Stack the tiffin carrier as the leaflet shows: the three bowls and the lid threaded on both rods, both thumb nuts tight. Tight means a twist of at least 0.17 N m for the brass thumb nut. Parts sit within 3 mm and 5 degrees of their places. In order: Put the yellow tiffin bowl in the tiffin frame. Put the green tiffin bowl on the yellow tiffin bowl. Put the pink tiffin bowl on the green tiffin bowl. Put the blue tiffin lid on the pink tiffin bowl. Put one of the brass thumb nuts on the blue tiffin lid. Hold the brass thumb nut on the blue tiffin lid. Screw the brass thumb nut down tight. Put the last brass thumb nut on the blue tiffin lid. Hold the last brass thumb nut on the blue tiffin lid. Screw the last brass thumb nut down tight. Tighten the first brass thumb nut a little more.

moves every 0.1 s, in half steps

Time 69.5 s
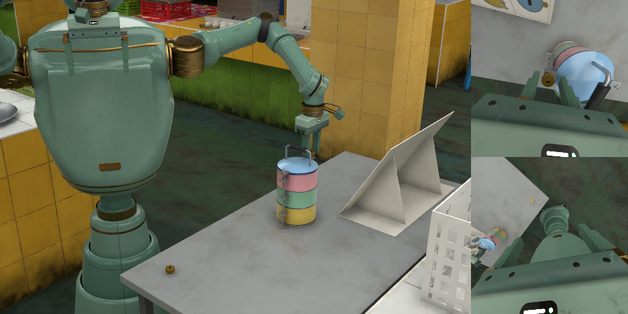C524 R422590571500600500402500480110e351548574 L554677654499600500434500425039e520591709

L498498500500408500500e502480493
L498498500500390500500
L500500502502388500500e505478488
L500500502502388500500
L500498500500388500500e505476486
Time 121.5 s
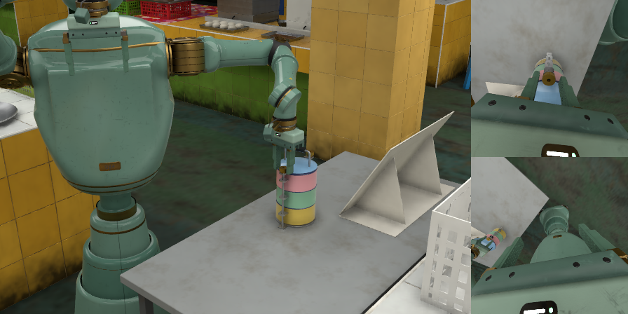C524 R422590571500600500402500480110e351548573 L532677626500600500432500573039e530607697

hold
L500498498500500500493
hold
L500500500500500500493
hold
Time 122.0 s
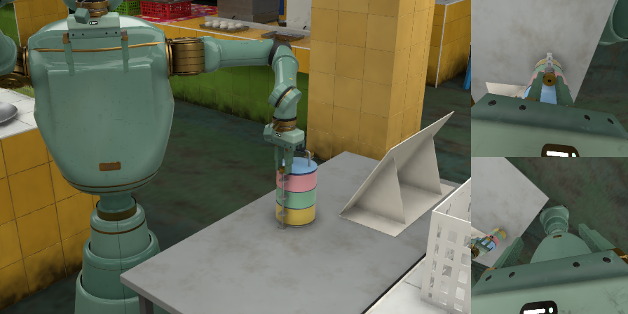C524 R422591570500600500402500480110e351548573 L532677626500600500432500573025e530607696

L500500500500500500493
hold
L500500500500502500493
L500500500500526500504
L498500500500556500500e497508505
L498500500500572500500
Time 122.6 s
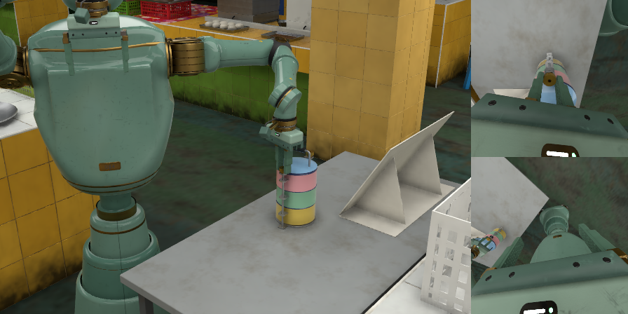C524 R422591571500600500402500480110e351548573 L532677626500600500443500582024e530608696

L500500500500576500500e497510505
L499500502500574500500
L498500500500574502500e498510500
L498500500500574502500
L498500500500574500500e498508500
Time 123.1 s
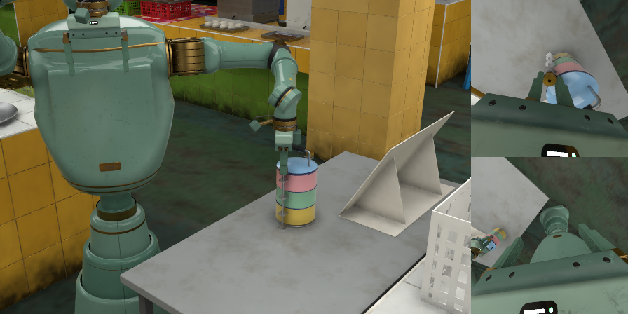C524 R422590571500600500402500480110e351548573 L532677626500600500518500598024e530610697

L498500500500574500500
L498500500500574500500e498508500
L499500502500574500500
L499500502500574500500e496512501
L500500502502574500500
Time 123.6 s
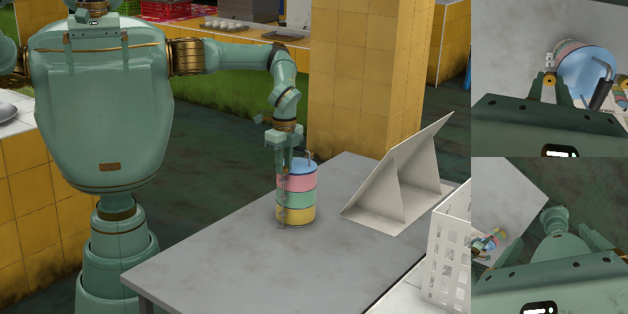C524 R422591570500600500402500480110e351549573 L532677626501600500574500568024e529613697

L500500500502576500500e500510498
L500500500500574500500
L500500500500574500500e496514501
L500500502500574500500
L500498502500576500500e496510501
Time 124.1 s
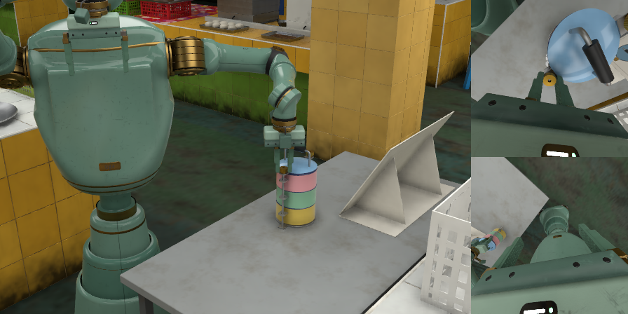C524 R422591570500600500402500480110e351548573 L532677625500600500600500496024e528615698

L500498500500576500500
L500498500500574500500e498512499
L500498500500576500500
L500498500500576500500e496512501
L500498500500574500500
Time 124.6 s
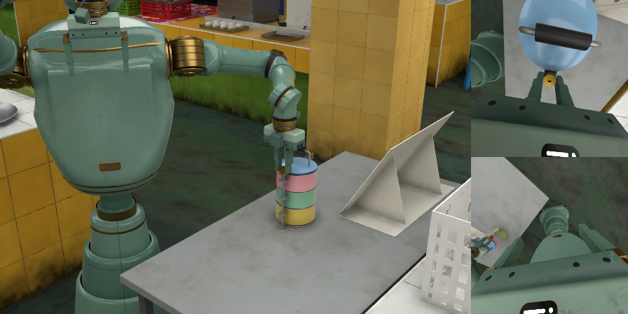C524 R422590570500600500402500480110e351548573 L532677626500600500572500431024e527618698

L500498500500576500500e498510499
L500498500500576500500e496516499
L500500500500574500504
L498500500500574500500e496514499
L498500500500576500504
